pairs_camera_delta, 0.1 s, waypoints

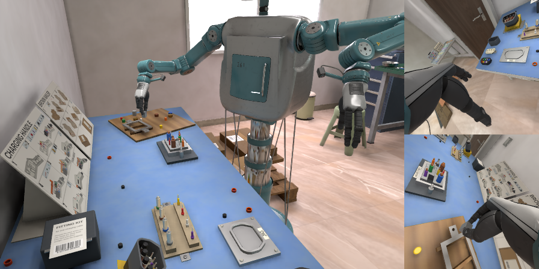R -285 -114 1376, 1 92 40, -26 39 -88, 5, tips 15 33 124, 15 62 125, 7 44 63. L 390 -3 767, 2 92 39, 24 -38 89, 96, tips 15 12 123, 21 -106 124, 4 -106 125. Base. Camera 554, -2 -92 -39

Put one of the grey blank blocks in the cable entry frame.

R: position x=+70 y=+17 z=-69 rotation rx=-1.0 ry=-16.5 rz=-7.3 grip=-4 thumb thumb_x=+1 thumb_y=+7 thumb_z=-2 index index_x=+1 index_y=-7 index_z=-2 middle middle_x=+0 middle_y=+0 middle_z=+0 | L: position x=+0 y=+0 z=+0
